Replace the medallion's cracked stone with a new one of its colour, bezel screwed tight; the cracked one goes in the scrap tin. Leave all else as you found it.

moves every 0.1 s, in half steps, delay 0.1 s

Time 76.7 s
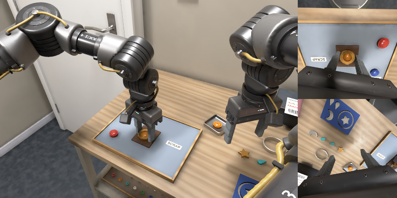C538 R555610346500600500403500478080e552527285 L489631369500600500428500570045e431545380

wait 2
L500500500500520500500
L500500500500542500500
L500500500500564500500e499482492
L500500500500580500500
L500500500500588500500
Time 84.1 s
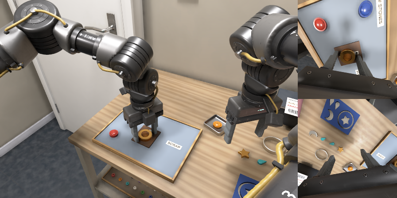C538 R555610346500600500403500478080e552527285 L489631369500600500582500557057e431543379

L500500500500398500500
L498500500500398500500e500496498
L498502500500398500500
L500500500500400500500e500496498
L500500500498400500500
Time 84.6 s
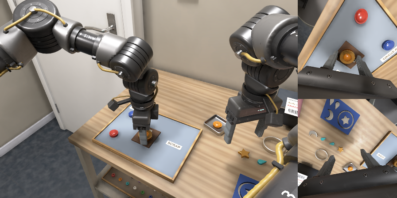C538 R555610346500600500403500478080e552527285 L489631369500600501500499600057e431543379

L500498500500398500500e499510506
L500500500500404500500
L500500500500440500500
hold
hold
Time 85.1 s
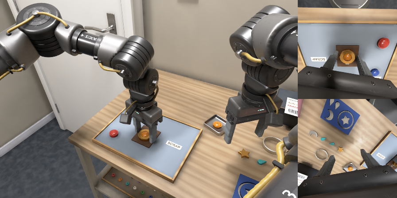C538 R555610346500600500403500478080e552527285 L489631369500600500426500567057e431546380

hold
L498498500500500500497
L500500500500500500496
L500500500
L500500500500500500497
hold
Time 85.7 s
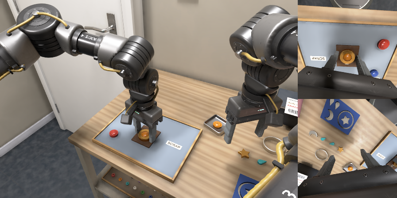C538 R555610346500600500403500478080e552527285 L489631369500600500426500567050e431546380

L500500500500500500497
hold
L498500500500500500497
hold
hold
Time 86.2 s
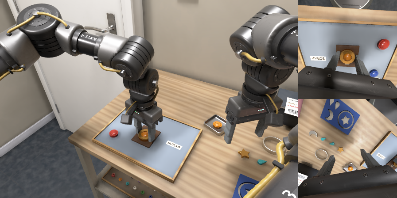C538 R555610346500600500403500478080e552527285 L489631369500600500426500567045e431546381

hold
hold
L500500500500520500500
L500500500500542500500
L500500500500560500500
L500500500500574500500e500478490
